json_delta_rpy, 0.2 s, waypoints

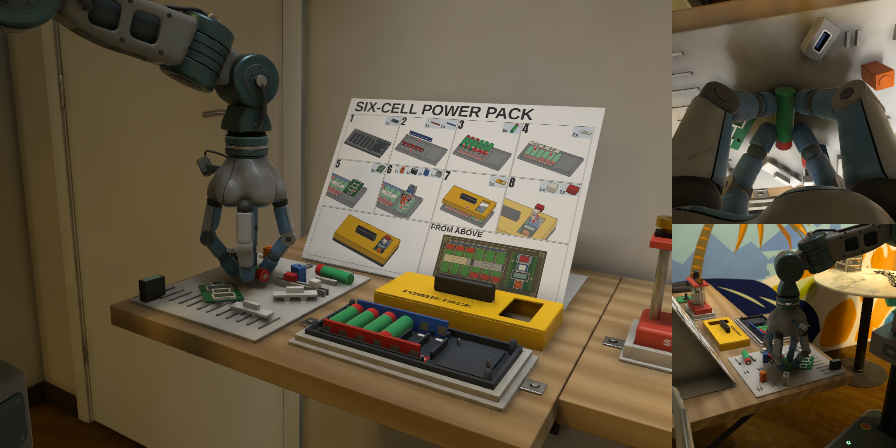R 505 -169 832, 0 0 -100, 31 -95 0, 25, tips 0 -21 157, 24 0 157, 0 23 157, -22 0 157. Base. Camera -248 -485 1095, 94 23 -24, 24 -97 2

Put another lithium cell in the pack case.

{"arm": {"position": {"x": -0.7, "y": -1.6, "z": 4.0}, "rotation": {"roll": 0.0, "pitch": 0.0, "yaw": -0.5}, "grip": 0.06, "thumb": {"thumb_x": 0.0, "thumb_y": 7.8, "thumb_z": -3.4}, "index": {"index_x": -12.8, "index_y": 0.0, "index_z": -5.3}, "middle": {"middle_x": 0.0, "middle_y": -13.7, "middle_z": -6.3}, "ring": {"ring_x": 12.5, "ring_y": 0.0, "ring_z": -5.4}}}
